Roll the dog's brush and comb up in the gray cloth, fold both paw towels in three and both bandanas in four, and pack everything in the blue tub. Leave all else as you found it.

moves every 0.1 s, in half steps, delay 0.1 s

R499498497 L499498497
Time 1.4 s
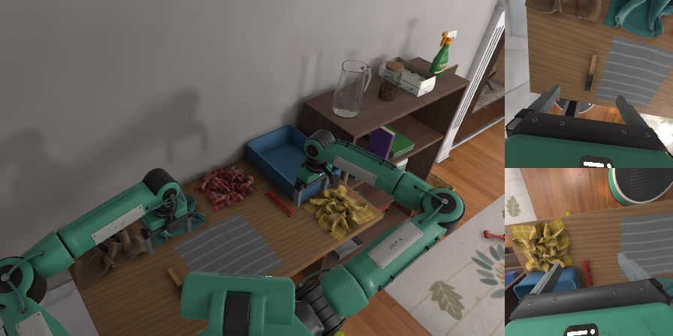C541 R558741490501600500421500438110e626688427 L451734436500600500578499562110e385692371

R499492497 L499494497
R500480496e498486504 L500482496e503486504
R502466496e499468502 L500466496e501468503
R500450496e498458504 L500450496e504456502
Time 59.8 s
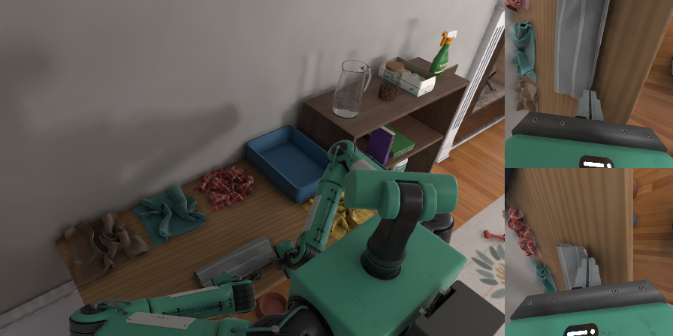C541 R530788461464577553544564437011e587716511 L483787429464577553543564436002e425716360

hold
hold
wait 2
R505498496499500497500 L505498494498500499500
R507498490497502496500 L508496488496500498500
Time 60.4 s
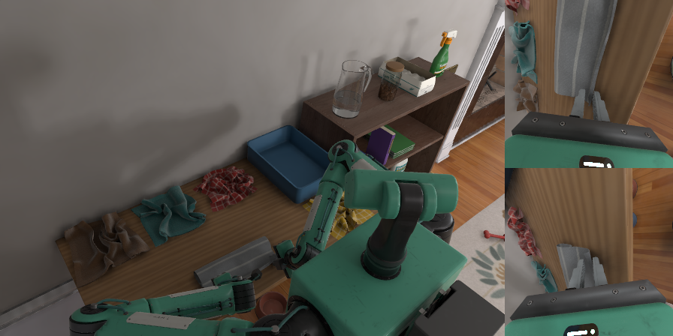C541 R530788461464577553544564437016e587716511 L483787429464577553543564436016e425716360

R510494485495502497500 L510492485495498497500
R512488481491500495500 L511488483492498494500
R512480486485500490500 L507480486487500491500
R509470491480500485500e520464513 L502470487480500487500
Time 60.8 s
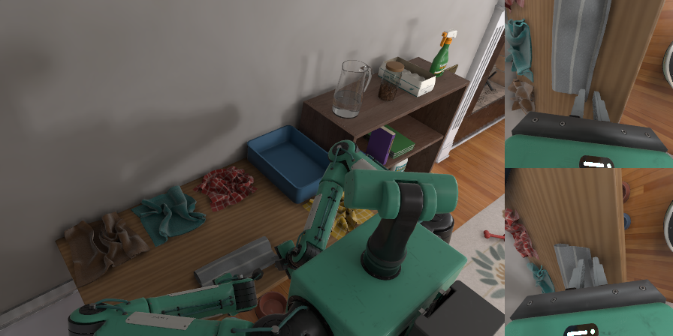C541 R532786458467581549546559433016e588716511 L485785426467581549546559434016e424716359

R507460495477500484500 L497460487474500485500
R503454495475500483512 L496454487473500482504
R496456498474500485500 L489458490475500483500
R487464504476500485528 L481466497476500485505
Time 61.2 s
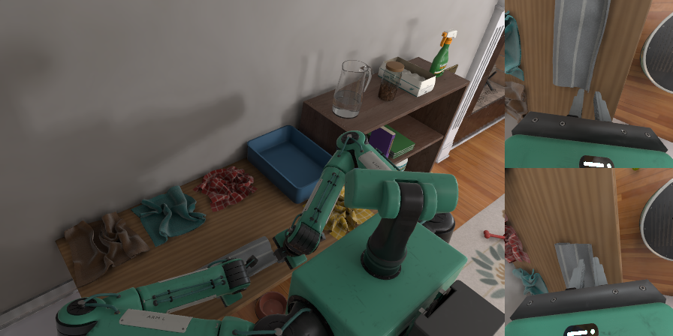C541 R533778457478591534552541425016e592708514 L484777424477591533552541425020e422705356

R466470518478500486500 L466476509478500486500
R445474528478500486540 L454480519480500485505e495464479
R436476528478500486538 L445480524480500485500
R435478521480500487529 L445476524480500487500
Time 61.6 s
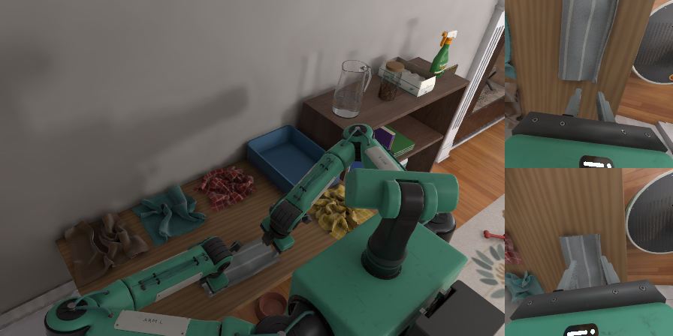C541 R526772461487597520555524420044e595702515 L477772426486597520555525420030e421697351

R440480512483500489500 L446472522483500489500
R445482503487500491513 L450466519487500491500
R447484493488500492500 L451460517486500493500
R447484489488500492504 L453458516486500493500
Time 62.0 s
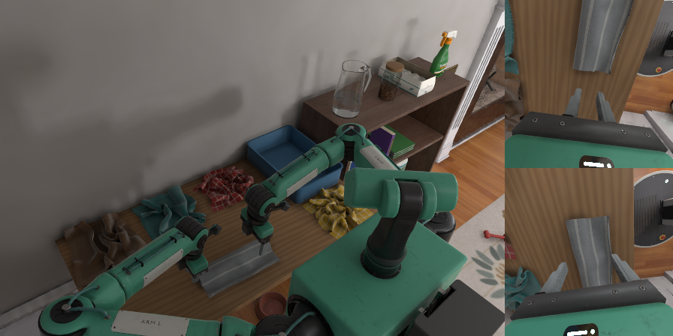C541 R511768463496600506556507417086e589701514 L464766431496600507556508418030e421692348

R461488489491500495500 L464466513491500495500
R476494490495500497500 L478480507495500497500
R492496494e488496496 L492488503
Le502494505
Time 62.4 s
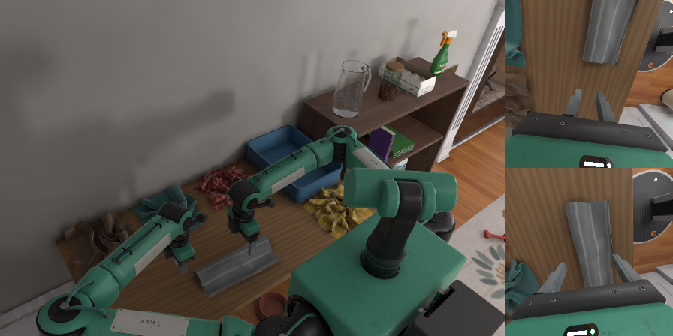C541 R503766461501600500556500417090e581701511 L457760433500600500557500418030e421689348

hold
L503498499500500500500
hold
R501502498
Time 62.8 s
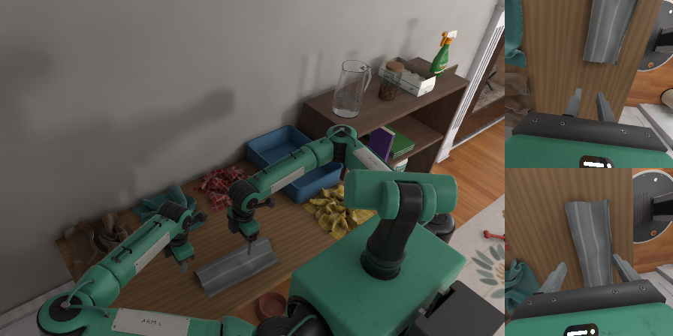C541 R503766461500600501556500417090e580700510 L457760433500600500556500417030e421688348

R493508496
R484518492500500500492
R474530489
R469538486499500502496 L503498499
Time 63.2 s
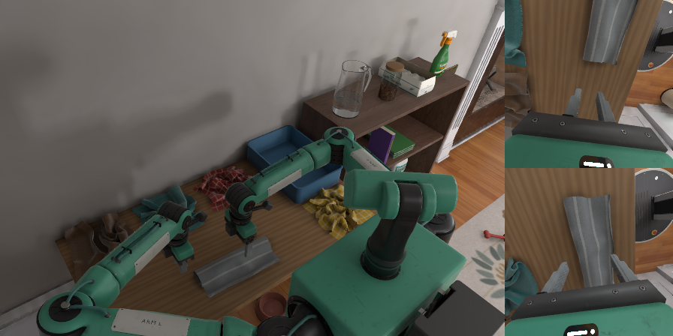C541 R501769460501600501556500417082e578702510 L457760433500600500557500418030e421688348

R473540486
R482538491
R490536493
R496536494500500500500
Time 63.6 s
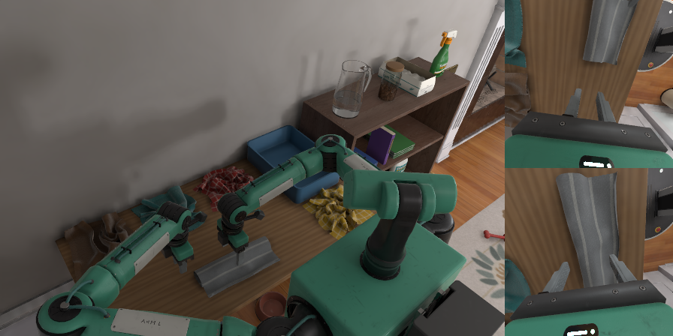C541 R495778458500600500556500417079e573707506 L456760433500600500557500418030e421688348

R497534496
R499532497e496512495
R501532498
R501528498
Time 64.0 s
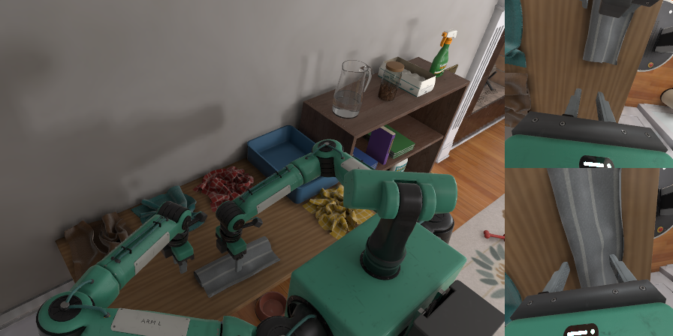C541 R494785457501600500556500417079e571711505 L456760433500600500557500417030e421688348

R501520498
R503512499
hold
hold
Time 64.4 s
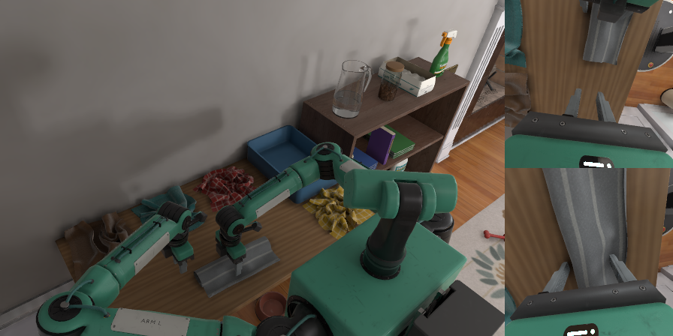C541 R494790457500600500556500417079e570713504 L456760433500600500557500418030e421688348

R502498501
hold
R503498499500500500495
R503498499
R503498499500500500495
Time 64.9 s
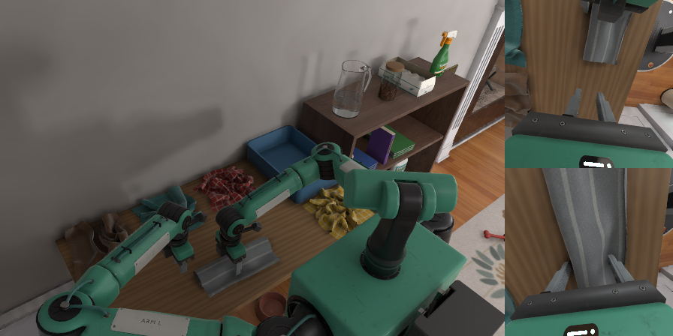C541 R494790457501600500556500417074e570714504 L457760433500600500557500418030e421688348

hold
R503498499500500500495
hold
R503498499500500500495
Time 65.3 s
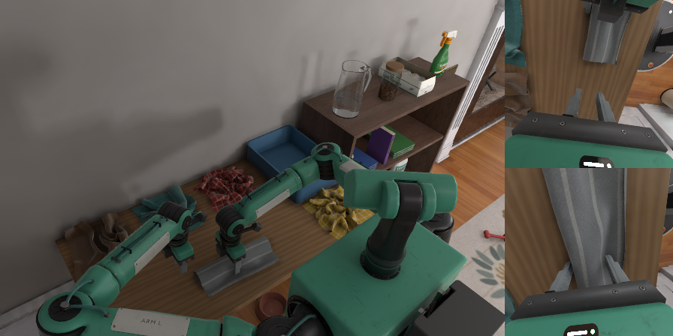C541 R494790457501600500556500417064e570714504 L457760433500600500557500418030e421688348

hold
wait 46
R502498501502500501495
hold
hold
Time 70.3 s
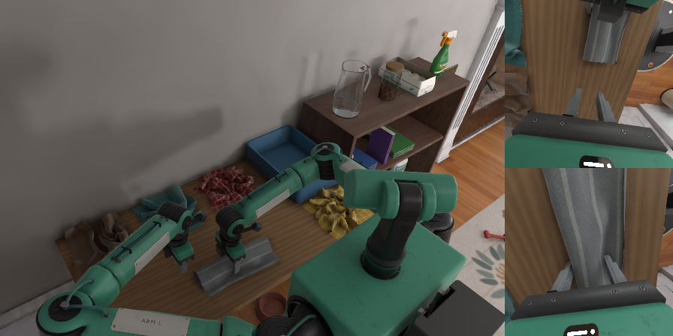C541 R494790457501600500556500417059e570713504 L457760433500600500557500418030e421688348

hold
hold
R503498499499500502495
hold
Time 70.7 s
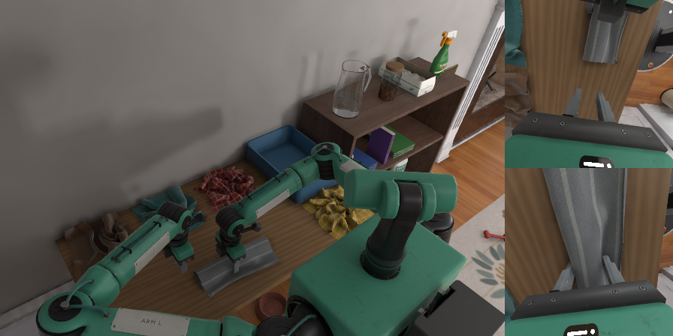C541 R494790457501600501556500417054e570713504 L457760433500600500557500418030e421688348

R503498499500500500497
hold
hold
R503500499500500500495
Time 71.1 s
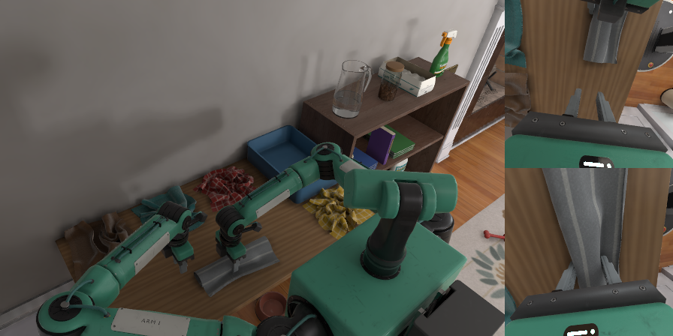C541 R494789457500600501556500417047e570713504 L457760433500600500557500418030e421688348

hold
R504498500500500500495
hold
hold
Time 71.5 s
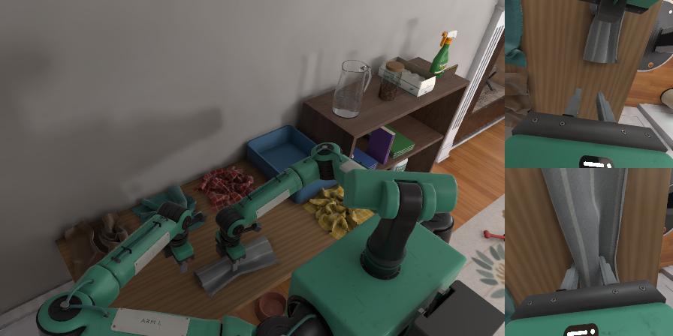C541 R494790457500600501556500417037e570714504 L457760433500600500557500418030e421688348

R503498499500500500495
hold
R502498501500500500495
hold
hold
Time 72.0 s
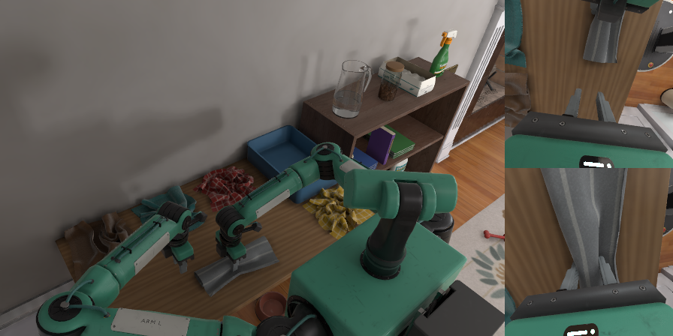C541 R494790457501600501556500417037e570713504 L457760433500600500557500418030e421688348

R503498499
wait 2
R503490499
R503480499
R504468500
R504462500
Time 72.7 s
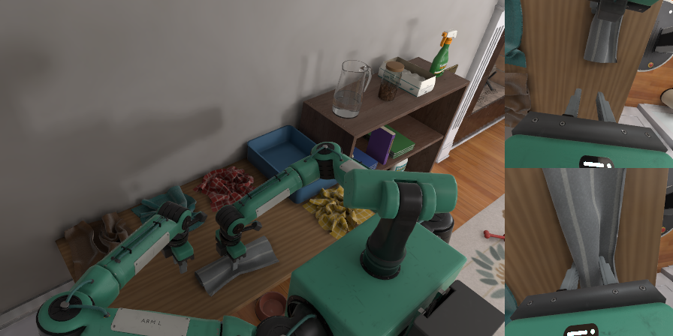C541 R494788457501600501556500417037e570713504 L456760433500600500557500418030e421688348

R505458503
R507458504
R509460505500502500500
R508460506499504502500
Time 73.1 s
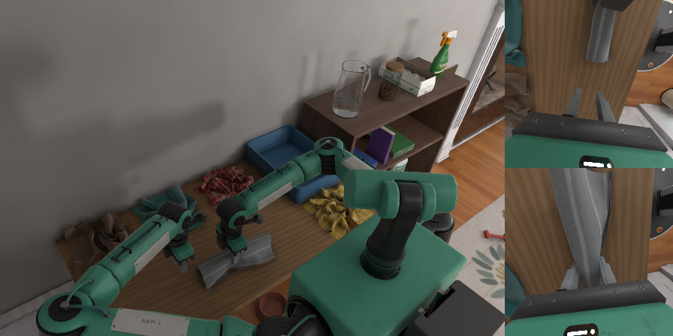C541 R495780457501600501556500417037e572709506 L457760433500600500557500418030e421688348

R510462512499506502500
R512464515500506500500e515474510
R513464518500506500500
R513464523500508500500
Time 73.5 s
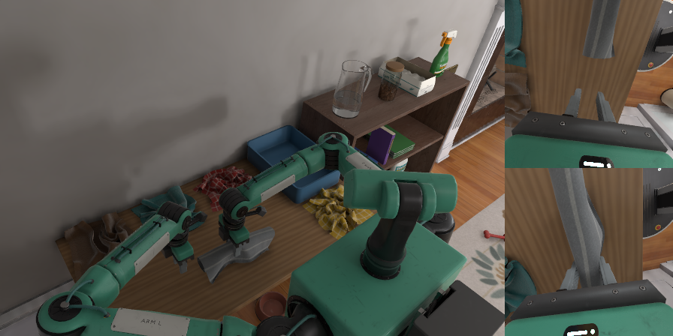C541 R496772460500600500553500415037e575704508 L457760433500600500557500418030e421688348

R518466527498508499500
R517468529500506500500
R515476523500504500500
R510486512
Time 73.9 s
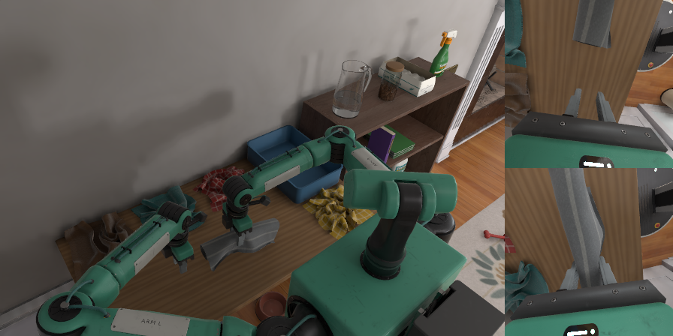C541 R499765465500600500549500413037e579700510 L457760433500600500557500418030e421688348

R506492505
hold
hold
hold
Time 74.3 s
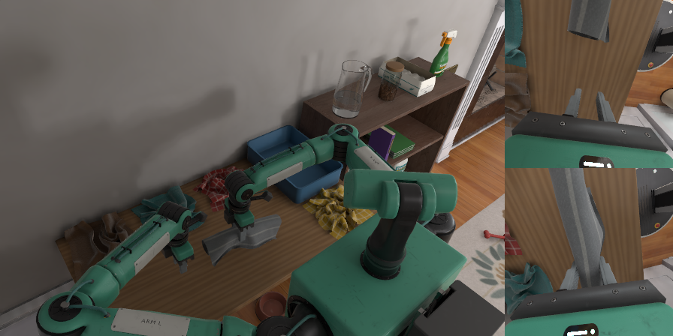C541 R500763467500600500548500412037e581699511 L457760433500600500557500418030e421688348

hold
hold
hold
hold
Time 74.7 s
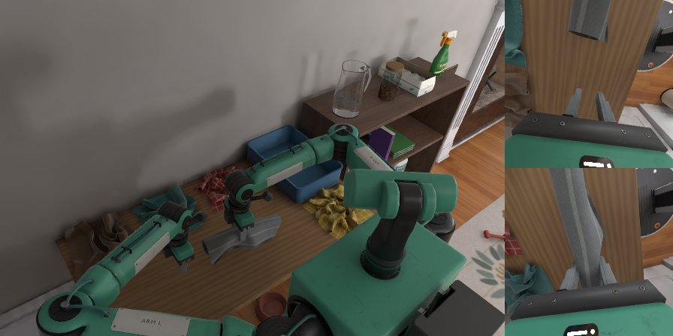C541 R500763467500600500548500412037e581699511 L457760433500600500557500418030e421688348

hold
hold
hold
hold
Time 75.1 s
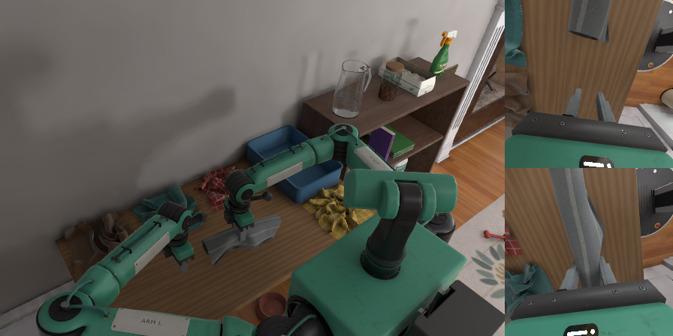C541 R500763467500600500548500412037e581699511 L457760433500600500557500418030e421688348

hold
hold
R508492511500506500500
R515486523500514500500
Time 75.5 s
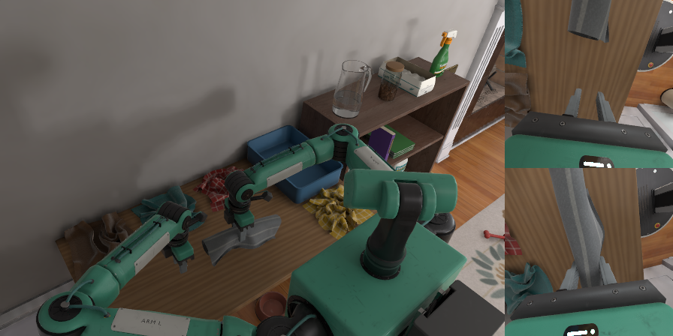C541 R500763467500600500548500412037e581699511 L457760433500600500557500418030e421688348

R525476542499522502500
R533472553499526502500
R536468561500528500500
R536468561501530498500
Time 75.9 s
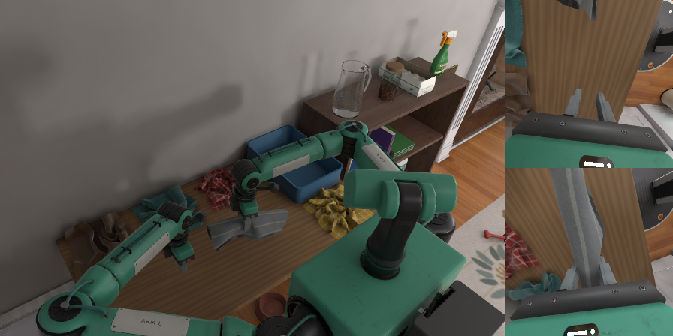C541 R504760475499600499535500406037e589698514 L456760433500600500557500418030e421688348

R534470560500530500500e546482510
R534474560500530500500e549480509
R535476563500530500500
R535480563500530500500
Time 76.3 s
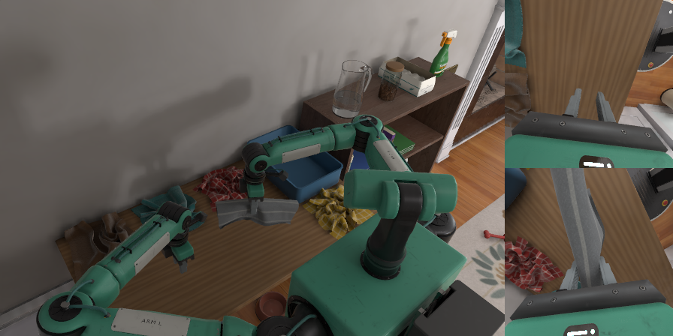C541 R512753490499600500511500401037e599694516 L457760433500600500557500418030e421688348

R533482562500530500500
R534486560503530499500
R535488563504528497500
R536492566506524496500
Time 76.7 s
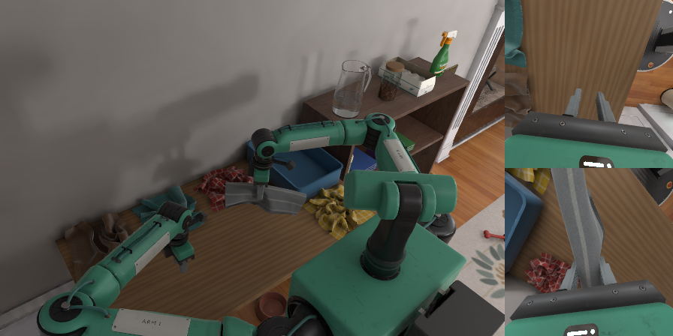C541 R518750504500600500489500401037e609693518 L457760433500600500557500418030e421689348

R535494567507522495500
R535494567507522495500e522488500
R535492567509522496500
R535492567509522496500
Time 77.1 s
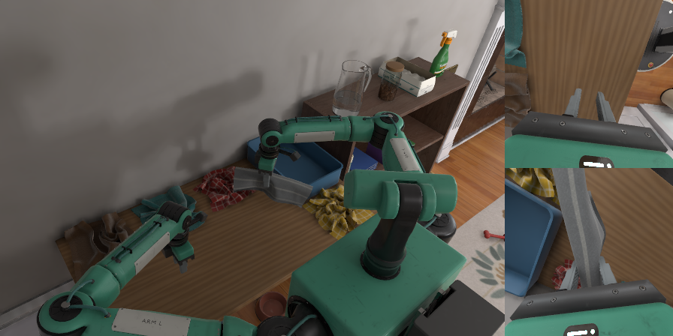C541 R525749519504600505473505404037e616691518 L457760433500600500557500418030e421689348

R537494568507522495500
R537494568507522495500
R535494567509522496500
R535494567510522494500
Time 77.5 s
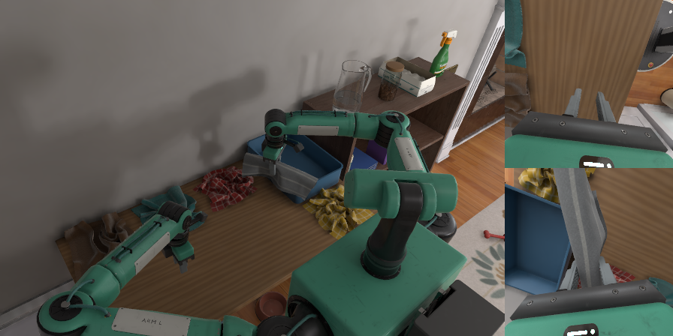C541 R533748533508599509458512410037e620690518 L457760433500600500557500418030e421688348

R536494566508522493500e503492499
R536494566507522495500e503492499
R536496566509522496500e500496500
R535498563509522496500e496498500
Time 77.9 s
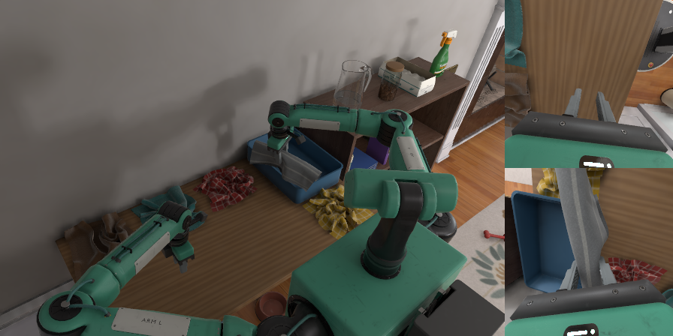C541 R540748548514598513445519419037e622689518 L457760433500600500557500418030e421688348

R534496560509522496500
R534496560509522496500
R538496562511518492500
R540502563512512490500
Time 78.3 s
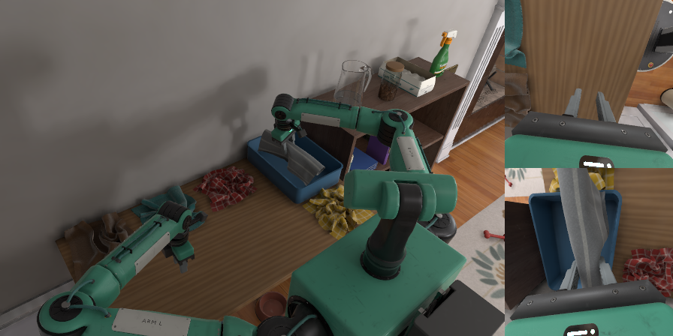C541 R547748562520597516433526430037e622689518 L457760433500600500557500418030e421689348

R538506567514510489500
R539510568514510489500
R540512563514508489500e481502502
R538514558514508489500e479500501
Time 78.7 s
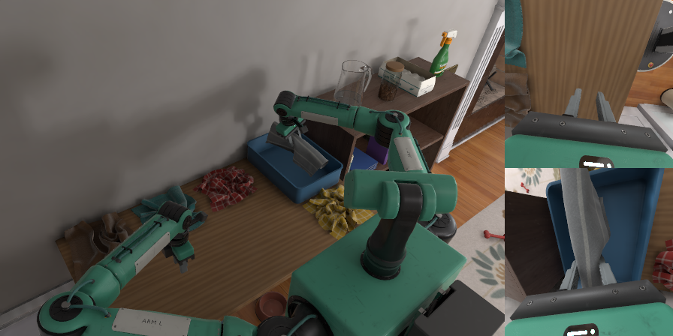C541 R554749574528593522431536437037e620690518 L457760433500600500557500418030e421689348

R533516549514510489500
R529518540513510489500
R522518527512506490500
R518520514508504493500
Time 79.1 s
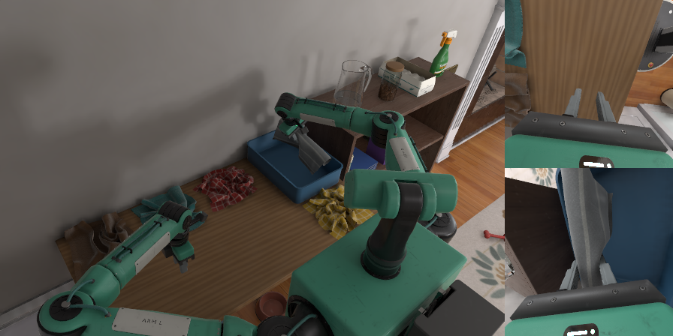C541 R561754587538588529430548447037e617691518 L457760433500600500557500418030e421688348

R514524507505502494500
R514526507505500496500
R511530505505500496500
R509534505505500496500
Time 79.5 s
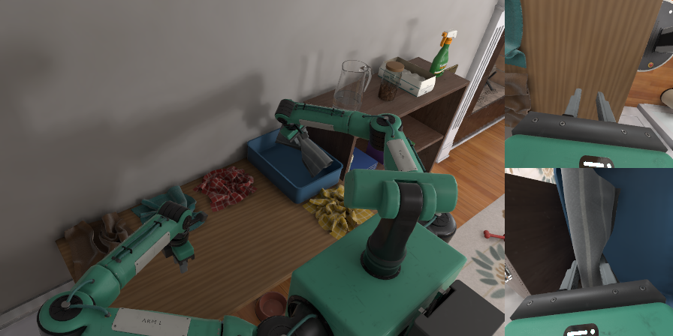C541 R564759589542585533432553450037e616693518 L457760433500600500557500418030e421688348

R507536504505500496500
R506536501
R504526500504500497500
R503516499
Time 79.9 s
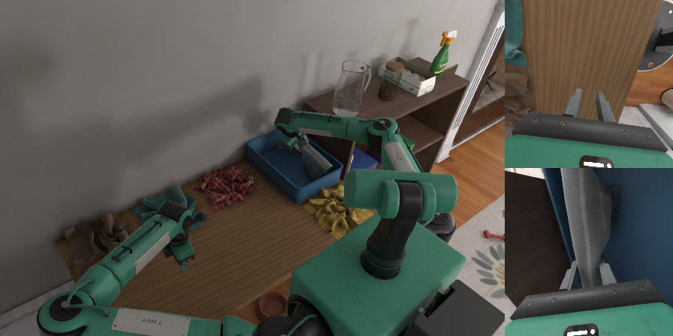C541 R566767590544583535433556451037e615698518 L457760433500600500557500418030e421688348

hold
R502500496
hold
hold
hold
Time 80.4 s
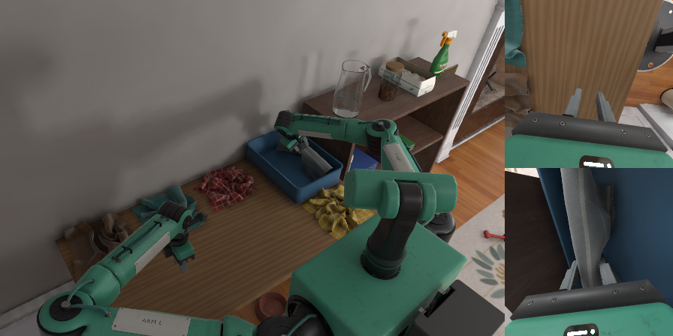C541 R566769590545582535433557452037e615699518 L457760433500600500557500418030e421688348

hold
hold
R499496497
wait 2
R502496496
hold
R503498499
R503502499
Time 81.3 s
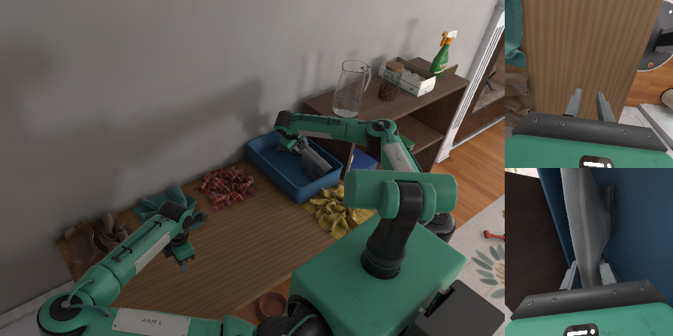C541 R566769590545582535433557452037e615699518 L457760433500600500557500418030e421688348

R504508502
R504512502499498497500
R504514502
R504514502e485508499
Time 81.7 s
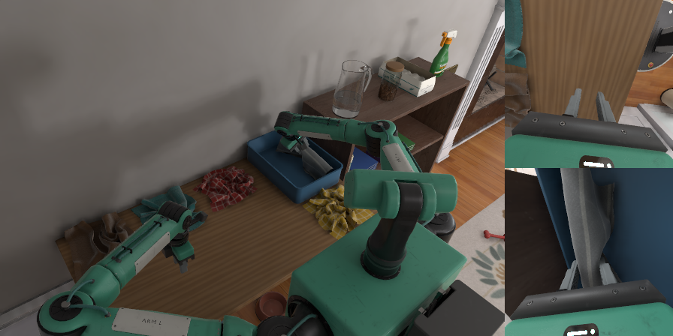C541 R566771591545582535434557451037e614700518 L457760433500600500557500418030e421688348

R504514502e487508498
R503514499e484508501
R499516497
R497514496499500502500
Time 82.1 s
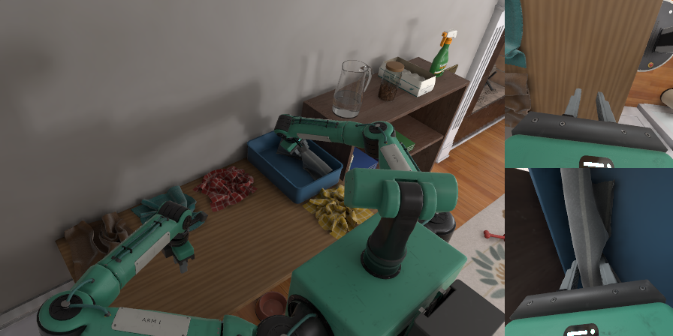C541 R567774591545582535435557451037e613701518 L457760433500600500557500418030e421688348

R496514494497500505500
R495514493497500505500
R493514492495500504500
R493512492495500504500
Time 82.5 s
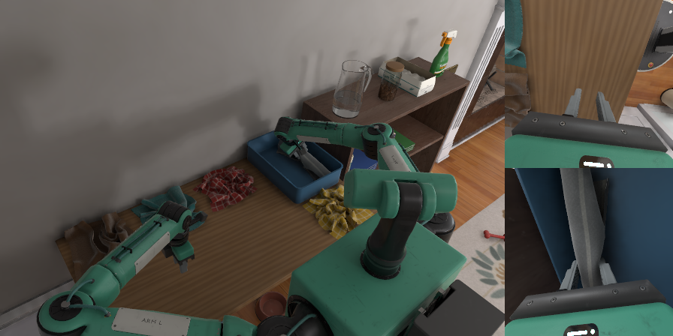C541 R566778591543583534433555450037e613703518 L457760433500600500557500418030e421688348

R493510492495500506500
R494506490494500508500
R494504490493500510500
R495504493494500512500
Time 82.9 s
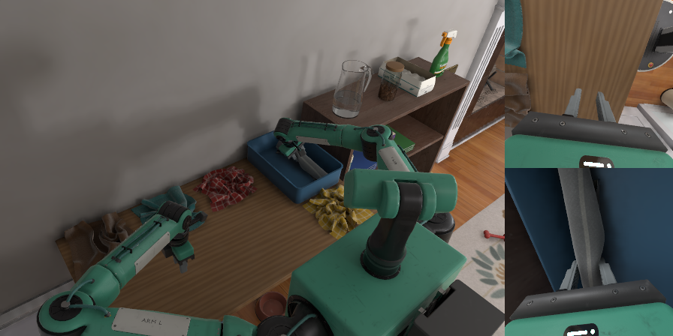C541 R564781589540587530431550448036e612704518 L457760433500600500557500418030e421688348

R493504492492500512500
R493504492492500512500
R495504493493500510500
R496502494493500510500
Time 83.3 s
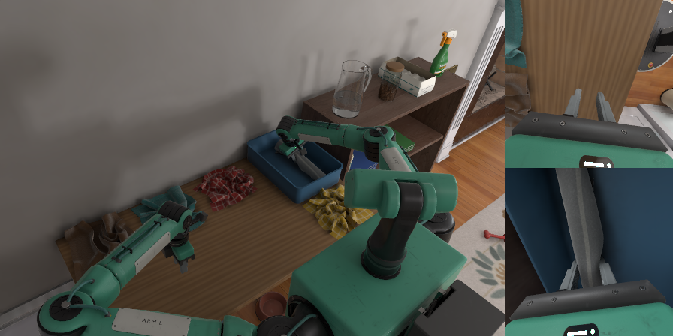C541 R562782588532591525427541445036e614705518 L457760433500600500557500418030e421688348

R496502494492500512500
R496502494492500512500
R496502494492500512500
R495500493493500510500
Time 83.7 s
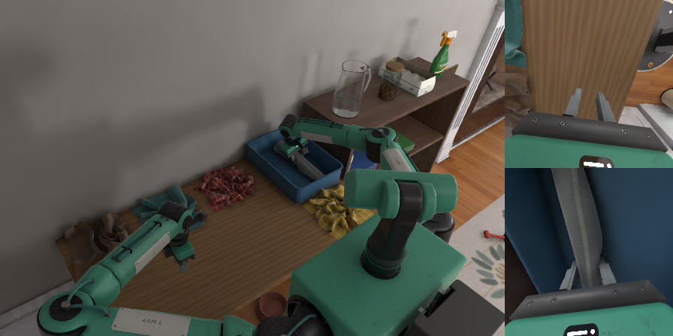C541 R562784587525595520424532443037e616706518 L457760433500600500557500418030e421688348

R495500493493500510500
R496502494493500510500
R498502495492500512500
R497500496492500512500
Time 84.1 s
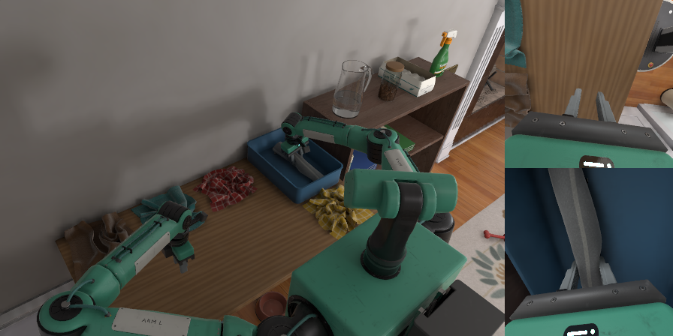C541 R560784586518597514422523441037e617708518 L457760433500600500557500418030e421688348

R497498496493500510500
R497498496495500506500
hold
hold
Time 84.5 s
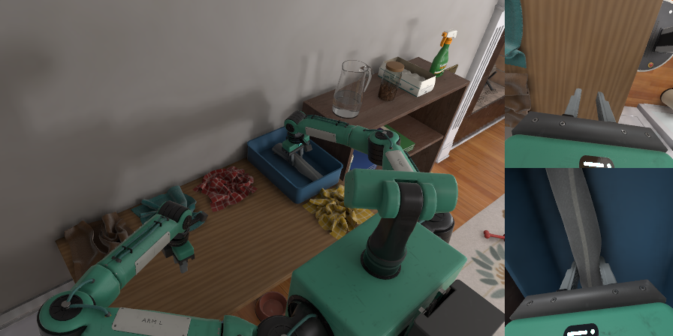C541 R560785586512599509421514440037e618709518 L457760433500600500557500418030e421688348

hold
R502498496
R502502496499500502500
R500504496
R499504497
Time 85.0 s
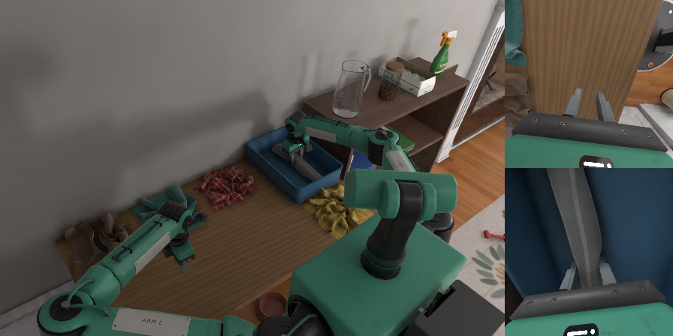C541 R560785586511599508421514440037e618709518 L457760433500600500557500418030e421688348

R499504497
R499504497499500502500
R500504496
R500504496
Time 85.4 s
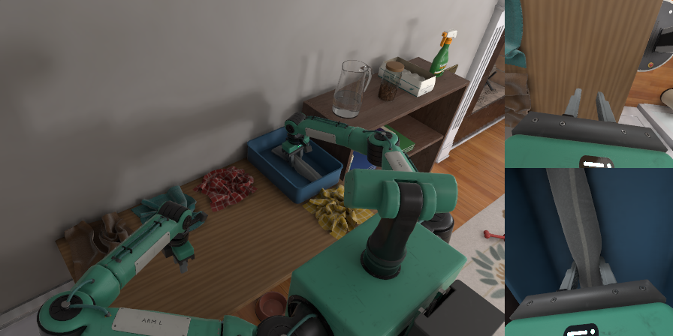C541 R559787586510599507421513440037e618710517 L457760433500600500557500418030e421688348

R501504498501500503500e494500499
R501504498e494500499
R501504498e488504501
R499508497499500502500
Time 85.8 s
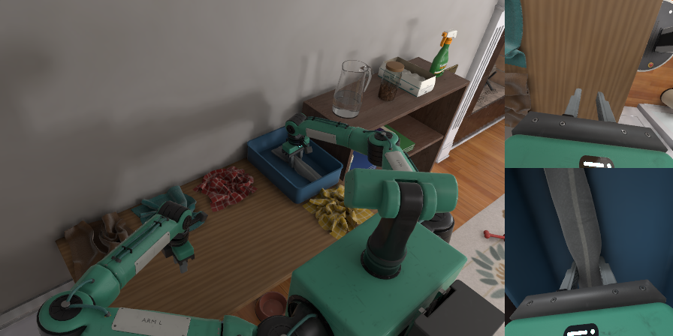C541 R559788586509599507421512440037e618710517 L457760433500600500557500418030e421688348

R501496498500500500500
hold
R502496496500500500500
R502498496
